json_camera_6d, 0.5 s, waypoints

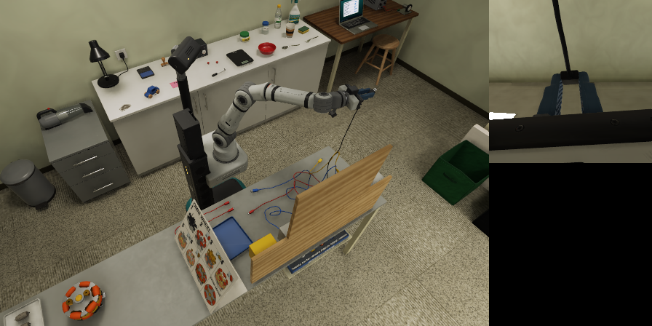R 524 -295 1258, 94 -24 26, -35 -74 57, 20. Base. Camera 1481, -1 -62 -78
{"arm": {"position": [0.524, -0.295, 1.258], "rotation": [-0.053, 0.626, 0.778, -0.347, -0.742, 0.574], "gripper": 0.020}, "base": [0.000, 0.000, 0.000]}

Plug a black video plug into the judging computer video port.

{"arm": {"position": [0.501, -0.363, 1.192], "rotation": [0.095, 0.585, 0.805, -0.380, -0.726, 0.572], "gripper": 0.000}, "base": [0.000, 0.000, 0.000]}
